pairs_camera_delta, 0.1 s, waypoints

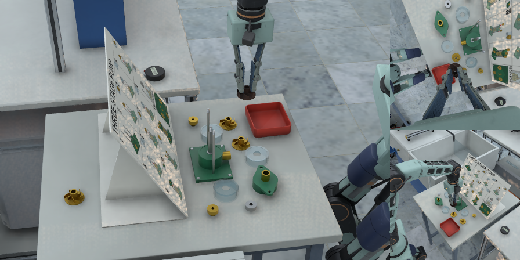R 124 -113 1553, 0 79 62, -99 9 -12, 16. Base. Camera 1059, 0 -78 -62

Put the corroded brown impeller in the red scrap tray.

position x=+48 y=-10 z=+54 rotation rx=+0.4 ry=+0.1 rz=-0.2 grip=-9
